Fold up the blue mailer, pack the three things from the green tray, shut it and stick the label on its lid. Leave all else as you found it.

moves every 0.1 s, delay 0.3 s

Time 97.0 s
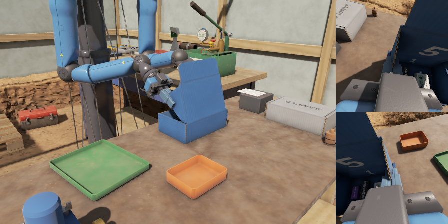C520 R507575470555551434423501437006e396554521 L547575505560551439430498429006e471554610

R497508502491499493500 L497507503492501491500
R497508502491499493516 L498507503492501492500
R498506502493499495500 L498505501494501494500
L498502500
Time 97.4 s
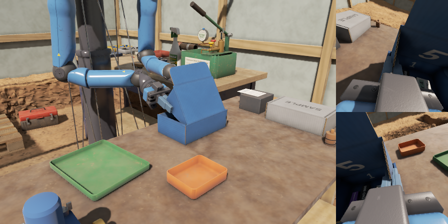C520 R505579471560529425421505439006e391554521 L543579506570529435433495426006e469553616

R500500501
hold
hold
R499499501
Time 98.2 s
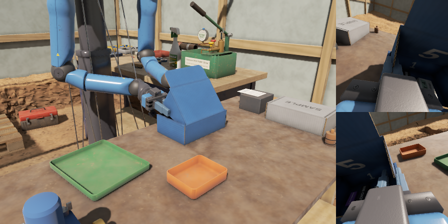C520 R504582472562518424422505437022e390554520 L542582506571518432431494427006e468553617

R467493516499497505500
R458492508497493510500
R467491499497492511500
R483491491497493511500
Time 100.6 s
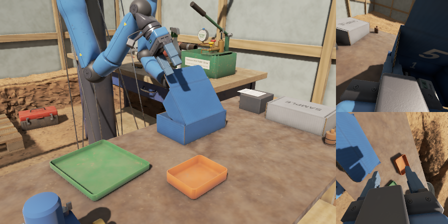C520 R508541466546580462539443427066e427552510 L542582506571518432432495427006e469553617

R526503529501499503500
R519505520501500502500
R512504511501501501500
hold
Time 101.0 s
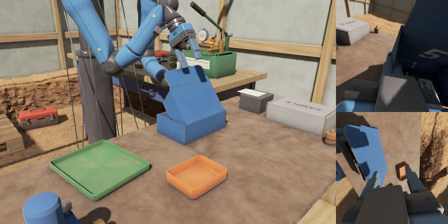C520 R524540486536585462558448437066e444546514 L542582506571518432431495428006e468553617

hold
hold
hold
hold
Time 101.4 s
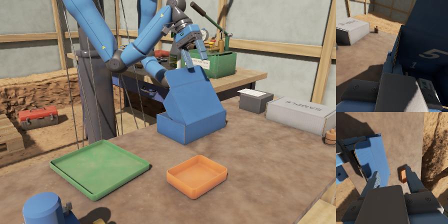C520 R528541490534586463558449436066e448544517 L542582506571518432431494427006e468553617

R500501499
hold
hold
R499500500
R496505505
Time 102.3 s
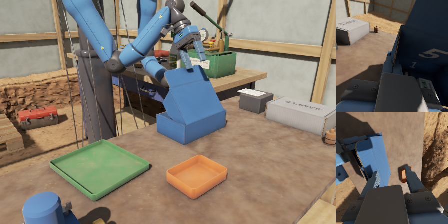C520 R527543491534586463558449436066e447545517 L542582506571518432431494427006e468553617

R491527510504500504500
R495532506504500504500
R500534500504500504500
R504531495504500504500 L501499499
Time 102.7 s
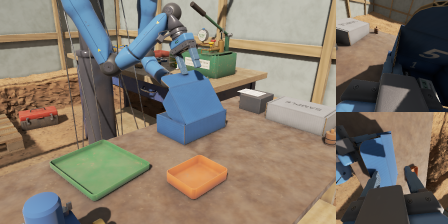C520 R522550496532588465559453435066e442547518 L542582507571517431431494428006e468553618

R507526491503500503500
R509520489503500502500
R510516488502500502463
R508514490503500503500
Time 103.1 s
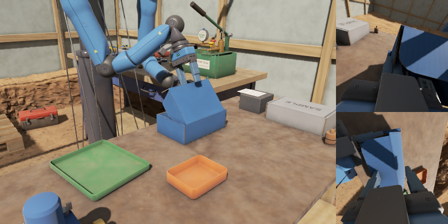C520 R523562496527591470561459432066e438549518 L542582507571517431431495428006e468553617

R505512494504500503500
R503510495502500502500
hold
hold
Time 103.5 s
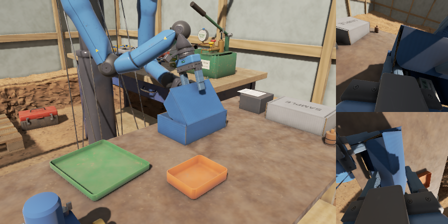C520 R526568492523594474563465430067e441547516 L543582506571518432432494427006e469553617

hold
hold
R499507500501500501504 L499497499500501500516
hold
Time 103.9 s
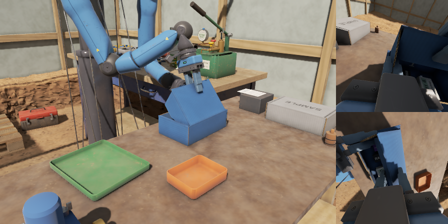C520 R527569491522594475563467430030e442547515 L543582507571518432432495427006e469553617

hold
hold
R500505500502500500497
hold
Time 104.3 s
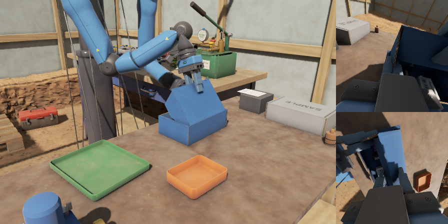C520 R527569491522594475564466431035e442547515 L543582507571518432432495427006e468553617

R501504499 L499501500
R503504498501498501496 L495499506500498500500
R505504497501496501509 L490497512500496500500
R504504497 L484496518
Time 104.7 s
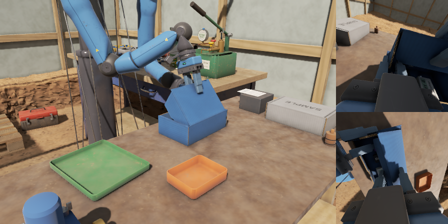C520 R527570491522594476564467430035e442547515 L542581507571518432431495428022e468553617

R503505498499499499500 L482495521
R499507501496500496500 L493493521
R496510504492500492500 L508491518
R494514506488500488500 L515491517
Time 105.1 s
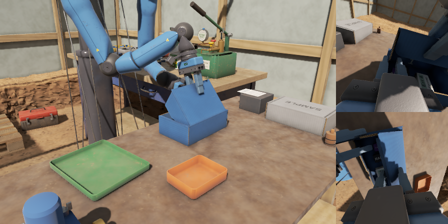C520 R528570490523595477567468433032e443547514 L537580512573518434434495425022e468552623

R494517506486500486500 L516490518499499500527
R494518506486500486500 L521486523494494503500
R495518505486500487500 L528483527488489506500
R496516504487500488500 L529484528482483510500
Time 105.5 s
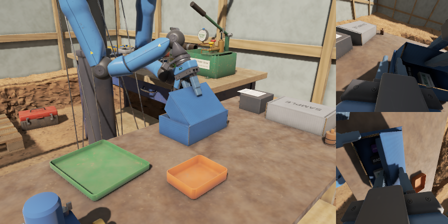C520 R526574492536586464560449439035e433550518 L540576520573518434434494425022e463550629

R497513503492500492497 L528486527477478513500
R495507504505500505500 L527488527474476513500
R493503506517500517529 L527489527474476513500
R493502508522500521500 L527490527474476514500
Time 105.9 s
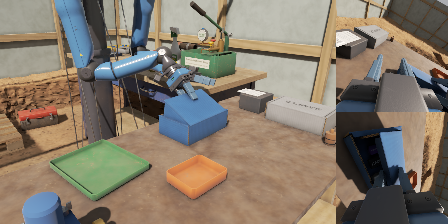C520 R524581495551569448548428451035e417554520 L551569532583514446452471418049e457548628

R492505509520500519500 L527490528474476514500
R492506509518500517500 L526491528475477513500
R492505508517500516500 L525490527475477513500
R495503504514500514500 L524491526477478513500
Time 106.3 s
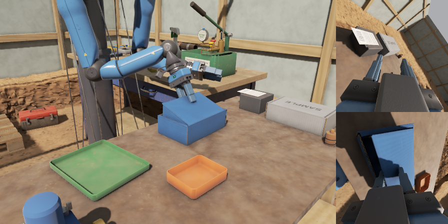C520 R522582497533588466562452437035e424553519 L563565544595516473491433427049e458550625

R497502502512500512500 L523492524480481511500
R499502501511500510500 L520492520488489506500
R499502501509500509500 L515493516
R499506501507500507500 L508496510
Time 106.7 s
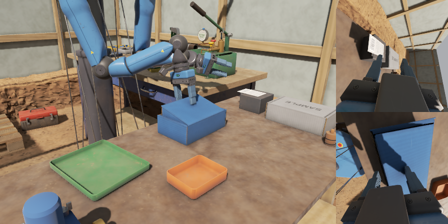C520 R519583500513598487569482430064e434550517 L573561557596529497525413459049e462552616

R498511501506501506500
R499514501505501505500
R500513500504500504500 L500500500
R500509500503500503500
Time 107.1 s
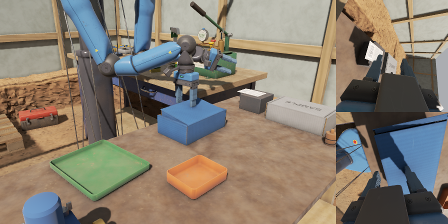C520 R518585500500600500571500429064e442547514 L579558562595532501531411467049e463553612

R500502500501500501500
R500485500499500495500
R500466499498502489460 L501500499
R498466496499508489460
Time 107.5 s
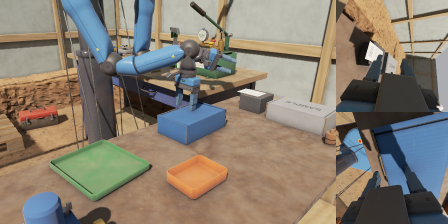C520 R518588501496600505570506429064e444546512 L578558563595532501530411466049e462553612

R496478492501515493460
R494489484504525496460
R493496477505532498460
R492500473506536500469
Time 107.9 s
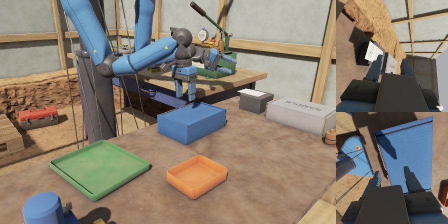C520 R518577499509600503564496423053e440548513 L579558562595532501530411466049e463553612

R491501471507537501500
R489501472507537501500
R489501472506538502500
R489503472506538503500
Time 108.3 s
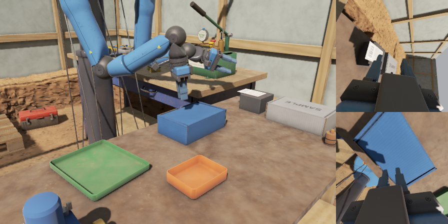C520 R515575491513599505527501404020e437548510 L579558562595532501530411466049e462553612

R489504473506537503500
R488505473506537504500
R489505475505535504500
R493504485503522503500
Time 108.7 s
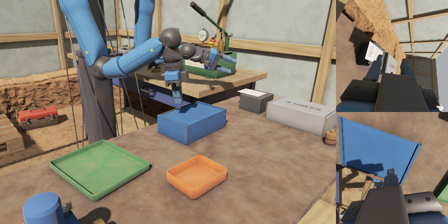C520 R510576477514599508464512408000e436548505 L579558562595532501530411466049e463553612

R497501495
hold
hold
hold
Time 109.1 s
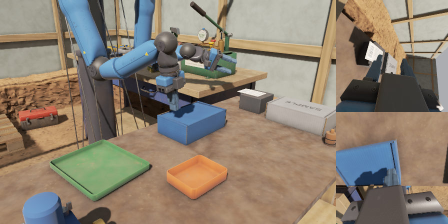C520 R506578468512599509430515431000e435548502 L579558562595532501530411466049e463553612

R500500500500500500500
L500508500
L501523500
L502532500
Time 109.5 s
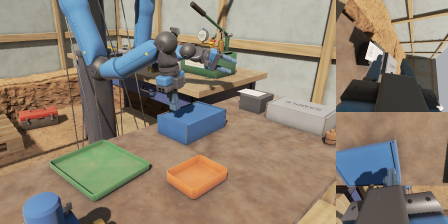C520 R506578468512599508430515430000e435548502 L579558562595532501530411466049e463553612

L502535500
L504534500
L508532499500501501500
L513526498
